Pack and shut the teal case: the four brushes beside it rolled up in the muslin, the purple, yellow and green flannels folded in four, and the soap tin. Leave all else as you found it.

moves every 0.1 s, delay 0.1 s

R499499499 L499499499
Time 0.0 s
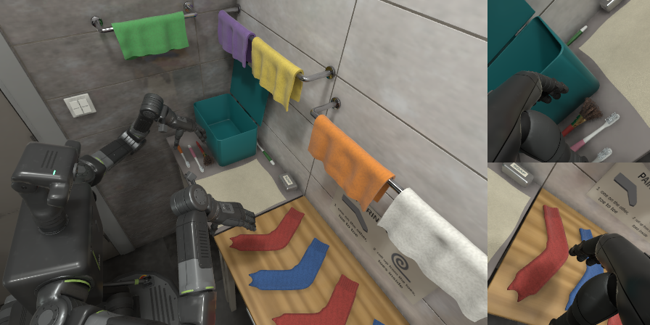C547 R490688360500600500595500532096t515488623i521606624m504606625r487607622l472604602e474661276 L445692457500600500405500467096t515512623i521394624m504394625r487393622l472396602e378703473

hold
L500499500 B501498502
L500498501500501500500 B501495504
L501498501 B502493506
R500499497 L500498501501502500500 B503492507
L500499502 B503490508
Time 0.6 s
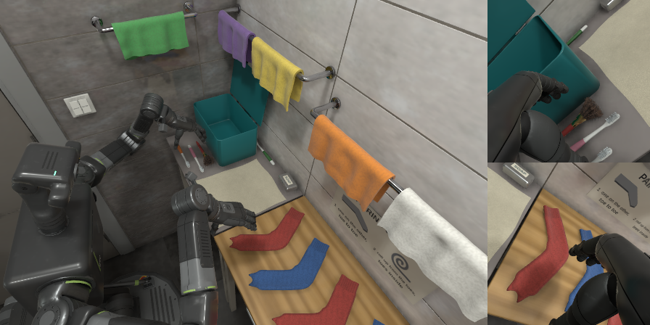C547 R491688360500600500594500534096t515488623i521606624m504606625r487607622l472604602e477661275 L445692457500600500406500467096t515512623i521394624m504394625r487393622l472396602e377703471

L500499504500502500500 B504488510
L500498504500503500500 B504487511
L501499505500503500500 B504486511
L500499504500502500500 B505485512
L500498504500502499500 B505485512
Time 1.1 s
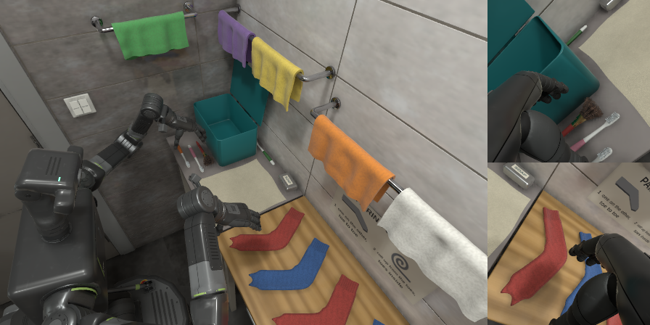C547 R494688359500600500593500537096t515488623i521606624m504606625r487607622l472604602e484661274 L445693457500600500405500468096t515512623i521394624m504394625r487393622l472396602e375703466

L501498505500503500500 B505486512
L500499505500503500500 B504486512
L500499505500502500500 B504487511
L500499504500502500500 B504488510
L500498503500502500500 B504489509
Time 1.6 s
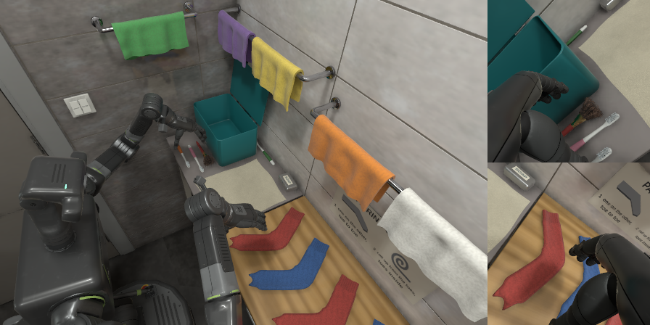C547 R498688358500600500591500542096t515488623i521606624m504606625r487607622l472604602e491661273 L445692457500600499406500467096t515512623i521394624m504394625r487393622l472396602e373703460

L500499503500502500500 B503490508
L500498502 B502492507
L500499501501501500500 B502494505
L499499501 B501497503
hold
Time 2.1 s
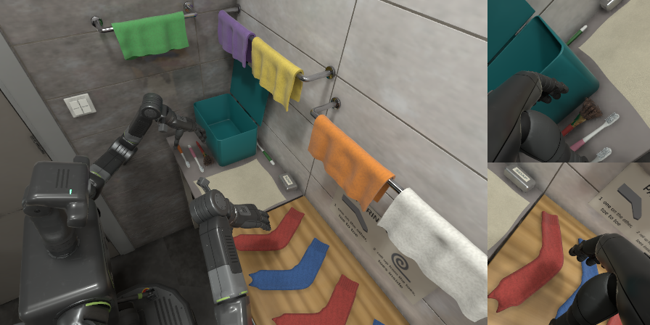C547 R500688358500600500590500544096t515488623i521606624m504606625r487607622l472604602e495661273 L445692457500600500405500467096t515512623i521394624m504394625r487393622l472396602e372703457

L499499500
hold
hold
hold
Lm500501500
Li498500500m500515500r500508501l500501501
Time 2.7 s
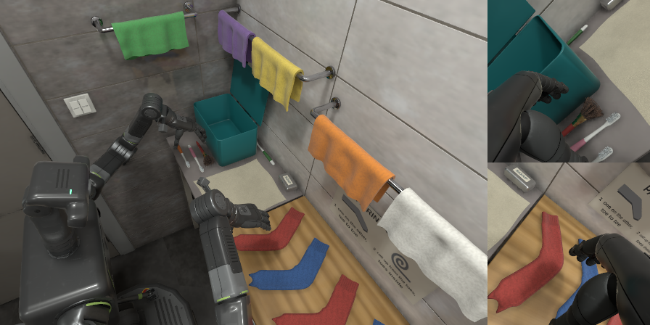C547 R500688358500600500590500544096t515488623i521606624m504606625r487607622l472604602e495661273 L445692458500600500406500467096t515512623i521394624m504394625r487393622l472396602e372703457

Li496500500m500547485r500538496l502520507
Li495500500m501555465r502563471l505552498
Lm502541453r502553450l507562471
Li498500500m502517465r502526452l505540452
Lr501504474l502513464
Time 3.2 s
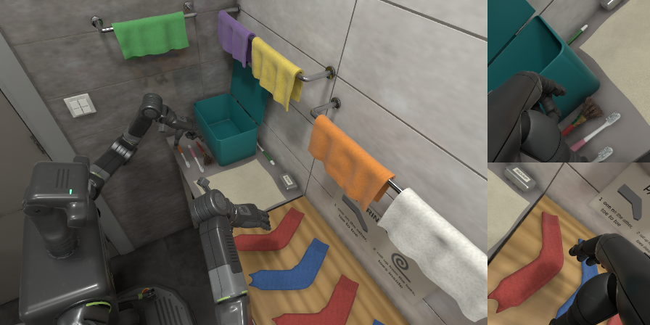C547 R500688358500600500590500544096t515488623i521606624m504606625r487607622l472604602e495661273 L445692458500600500406500467072t515512623i516396624m506455580r489460576l479462578e372703457

Lm501501495l500500483
Lr500499497
R500498498501500499500 L499499500t500497501i500503501m500500499r500500498l501499497
R501496497502499497500 L497501501t500493502i500507502m500500498r500500497l501500497e492498501
R502494495503499495500 L496503503500499500500t500499500i500501500m499500500r500500499l500500499e486496502
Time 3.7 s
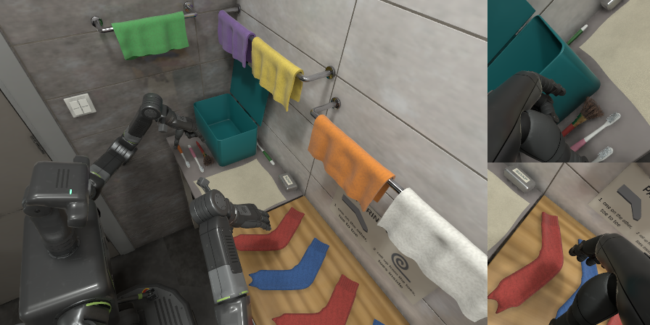C547 R501687358501600501590498544096t515488623i521606624m504606625r487607622l472604602e495661272 L444693458500600500405500467067t515509624i515398625m506456574r490460566l479461560e371703457

R503492493505499493500 L494505505t500499500i499500500e482496502
R503491492506499491500 L493507507500499500500t500498501i500503501m500500501r500500501e481496501
R504491491506498490500 L493507508i500503501e480496501
R504491492506498490500 L493507507500499500500i500503501e481497500
R504491492506498491500 L493507507500498500500t500490502i500508502m500500499r500500499l501499499
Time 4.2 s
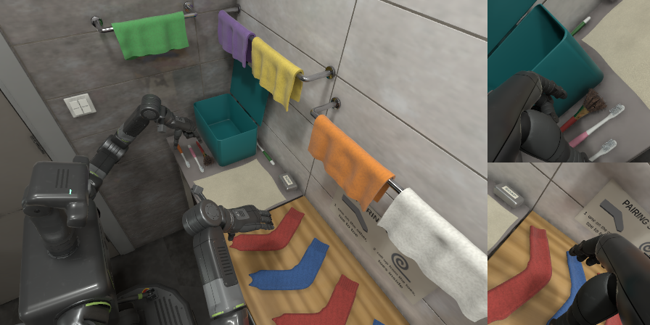C547 R503683355516598510587481546096t515488623i521606624m504606625r487607622l472604602e494662265 L441697462499600500406499466062t515506625i515401626m506456574r490460566l478461560e362701458

R504490492506499491500 L493507507t500500499i500501500m500500499r500500501l501500500
R504491491505499491500 L493507508t500499499i500500499m500501500r500500501
R505492492505498491500 L493507508501499500500t500501498i500503498m500500501r500500501
R505492492506498491500 L493507507501498500500t500497499
R504491492506498491500 L493507507t500495500i500504498
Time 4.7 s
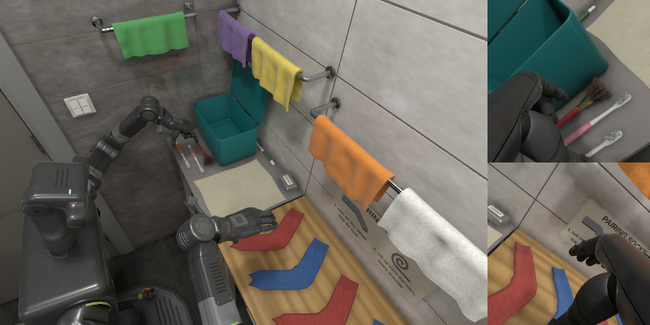C547 R506679352531593520581463545096t515488623i521606624m504606625r487607622l472604602e493663257 L438701466499600500407500463054t516502624i515409626m506457575r490460566l479461560e355701457

R504491491506499490500 L493507507500499500500t500494499i500500499
R504491492506499490500 L493507507500499500500t500493496i500505494
R504492492506498491500 L493507507500498500500t500494495i500505495
R504492492506498491500 L493507508t500490501i500510500m500500498r500500498l500499499
R505491492506498490500 L493507508t499502501i499500498m500500499r500500499l500499500
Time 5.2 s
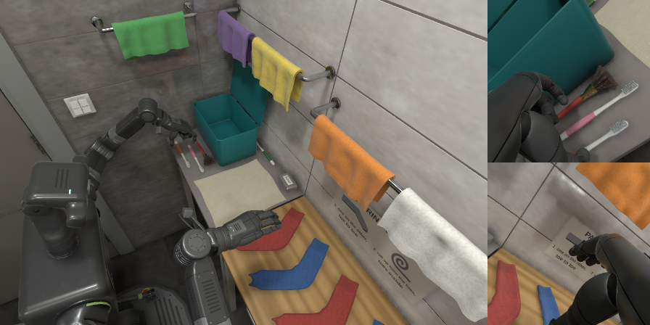C547 R509675349545584530572446543096t515488623i521606624m504606625r487607622l472604602e491666249 L435705471500600500408500461040t516491621i515416621m506456574r490460566l479461559e350702456

R505491492506499490500 L493507508500499500500t500499495i500502492
R504492492506499491500 L493507507500498500500t500501493i500499492m500500501r500500501l500500501
R504492492506498491500 L493508507t499497491i500502492
R505492491506498491500 L493508507500499500500t500496492i501503493
R505492491506498491500 L493507507500499500500t500495492i501504494
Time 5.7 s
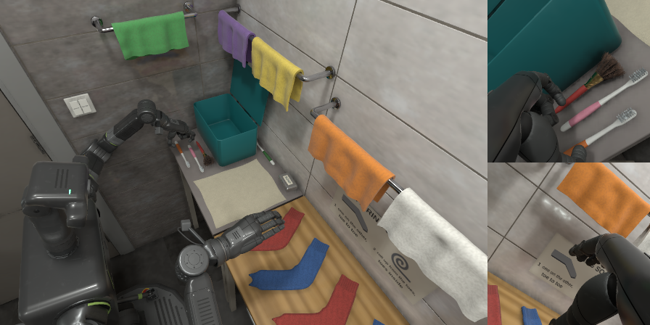C547 R512670346557572539561430539096t515488623i521606624m504606625r487607622l472604602e488670242 L431710475500600500409500459035t515488613i515420611m506456574r490460566l479461560e346704454

R505492492506498490500 L493507507t501495494i501504497
R505492492506499490500 L493507508501498500500i500505499
R505492493506499491500e495515490 L493507508t501496499i501505500
R503493494505498493500e498532497 L493507508500499500500t501495499i501505500
R502496495503499496500e501537504 L493507507500499500500i500504500
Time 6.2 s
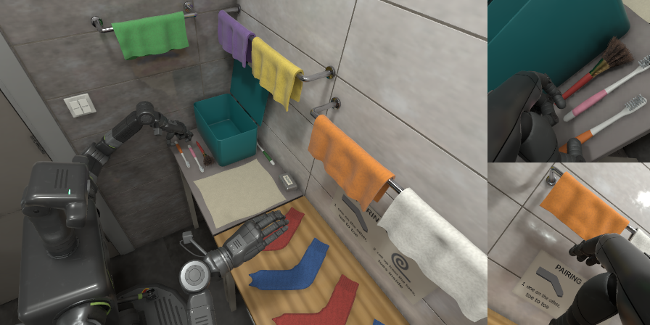C547 R515666343566558547548419533096t515488623i521606624m504606625r487607622l472604602e485679236 L428714480500600500410500457024t516481607i517427608m506456574r490460566l479461560e343707452

Re502524505 L494506505500499500500t500496500
Li500501500
Lt500498500
R499498499 Lt500501500i500502500l500500499
Lt500498499i501505499m500500498r500500498l500500498
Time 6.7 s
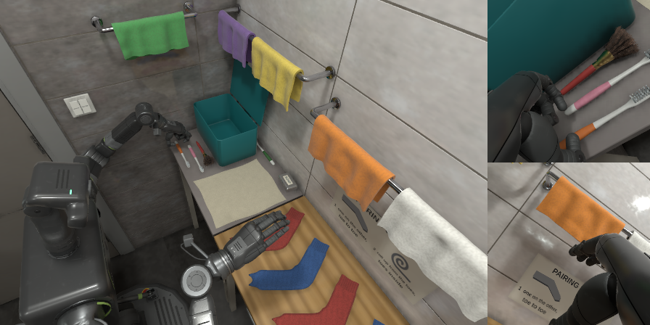C547 R515666343567557548547418532096t515488623i521606624m504606625r487607622l472604602e486685237 L427716481500600500410500456019t517477606i517430608m506456574r490460566l479461560e342709451

Lt500499500i500501500m500500499r500499500l501500500
Li500498500m500500501r500500501
L500498499m500500501r500500501l500500501
R499498498 L500497498
hold
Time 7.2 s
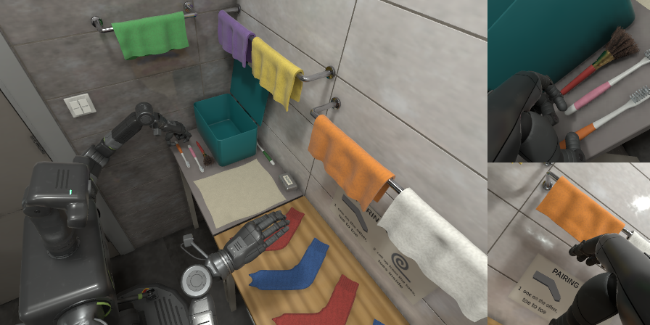C547 R515666343567557548547418532096t515488623i521606624m504606625r487607622l472604602e486685237 L427716481500600500410500456018t517476606i517430607m506456574r490460566l479461560e343709452

hold
hold
L499502500t501499500i500501500
L497506501t501496499i501504499m500500499r500500499l501500499
L496512503t500498500i500502500m500500501r499500500l501500500
L495516503500499500500t500495499i500505499m500500499r500500498l500500499
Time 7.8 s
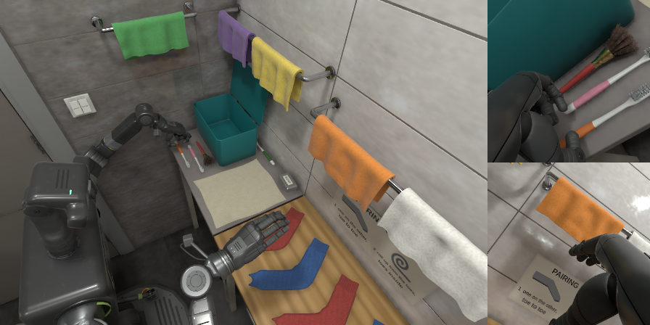C547 R515665343567557548547418532096t515488623i521606624m504606625r487607622l472604602e486684237 L426718482500600500410500456014t517473606i518432607m506456574r490460566l479461559e342711451

L496516503t500500501i500501501m500500501r500500501l500500501
L497515502t500499500i500502500m500500499r501500500l500501500
L498513501t501494498i501507498m500500498r500499498l500500498
L499511500t500500499i500501500m500500501r499500500l501500500
L500509499t500501501i500498501m500500501r500500501l500500501
